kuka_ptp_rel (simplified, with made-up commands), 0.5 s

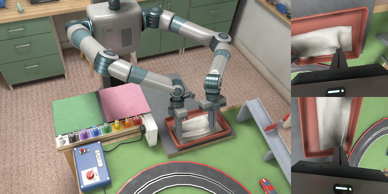R joints 103 -8 -115 62 -87 65 -18, 758 124 40, 37 -1 -93, 93 -1 37, 2. L joints 85 44 -83 87 71 -77 44, 768 310 32, 37 -1 -93, 1 100 -1, 3. Torso joints 559. Camera 1376 -290 1130, -62 23 -75, 33 94 1

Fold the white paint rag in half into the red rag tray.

R: PTP_REL {A1 -0.01, A2 0.38, A3 0.06, A4 0.45, A5 -0.17, A6 -0.44, A7 0.23}
R: GRIP(25.3)
L: PTP_REL {A1 -0.07, A2 -0.09, A3 0.05, A4 -0.25, A5 0.09, A6 0.09, A7 -0.17}
L: GRIP(30.6)
